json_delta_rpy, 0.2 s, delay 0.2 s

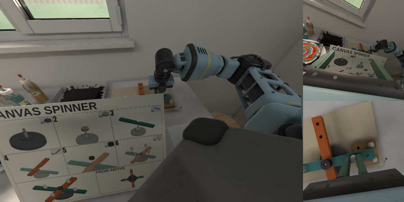R 489 -384 86, 25 -18 -95, -57 -82 1, 20. L 432 126 351, 57 -72 -39, -70 -68 21, 110. Base. Head -43 43. Camera 201 -57 430, 53 -51 -68, -69 -73 0

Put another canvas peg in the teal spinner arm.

{"right": {"grip": 0.17}}
